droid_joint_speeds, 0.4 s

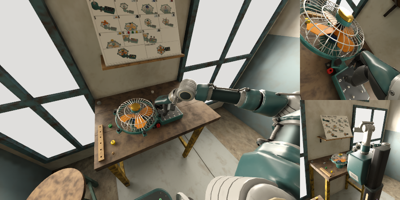R joints 102 80 -108 124 82 -49 13, 411 -221 61, 1 0 -100, 82 57 0, 14, tips 15 26 124, 15 67 125, 7 44 74, -10 41 65, -22 39 60. Torso joints 562. Base. Head -21 43. Camera 69 -34 498, 71 -26 -66, -36 -93 -2

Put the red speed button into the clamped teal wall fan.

[0.01, 0.01, 0.03, 0.01, 0.03, -0.04, -0.01, 0.86, 0.000, 0.000, 0.000, 0.000, 0.000, 0.000, 0.000, 0.000, 0.000, 0.000, -0.003, 0.000, 0.000, 0.000, 0.000, 0.000, 0.000, 0.000, 0.000, 0.00, 0.00]
